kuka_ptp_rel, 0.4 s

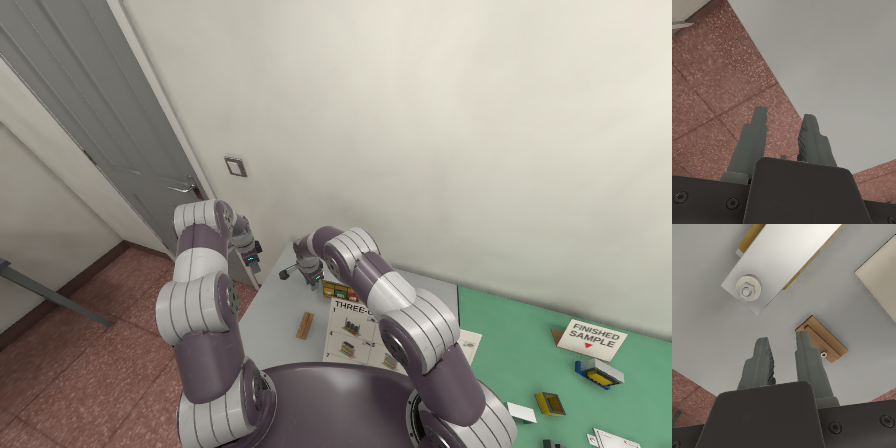R joints -39 52 24 63 -1 41 87, 444 123 151, 0 -1 -100, -73 -68 0, 23. L joints 21 43 26 74 0 37 -76, 494 352 171, 0 0 -100, -82 -57 0, 31. Torso joints 827. Base. Camera 25 8 905, 70 4 -71, 6 -100 0

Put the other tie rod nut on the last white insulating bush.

R: PTP_REL {A1 -3.80, A2 0.37, A3 3.12, A4 2.18, A5 0.09, A6 -5.78, A7 -11.57}
